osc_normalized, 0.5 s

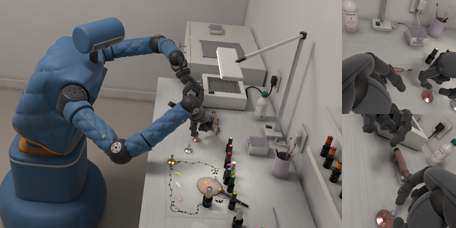R 713 -284 38, 3 4 -100, 61 79 5, 9, tips 17 29 108, 25 64 109, 6 44 75, -13 40 67. L 677 -167 95, -13 -74 -66, -97 -3 23, 16, tips 17 -24 123, 26 -69 125, 6 -44 75, -13 -40 67. Camera 562 -1590 941, 2 85 -53, 100 3 9

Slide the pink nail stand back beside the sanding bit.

[-0.004, 0.011, -0.079, 0.000, 0.000, 0.000, 0.83, 0.000, 0.000, 0.000, 0.000, 0.000, 0.000, 0.000, 0.000, 0.000, 0.000, 0.000, 0.000, 0.000, -0.001, 0.000, 0.000, 0.000, 0.000, 0.65, 0.000, 0.000, 0.000, 0.000, 0.000, 0.000, 0.000, 0.000, 0.000, 0.000, 0.000, 0.000]
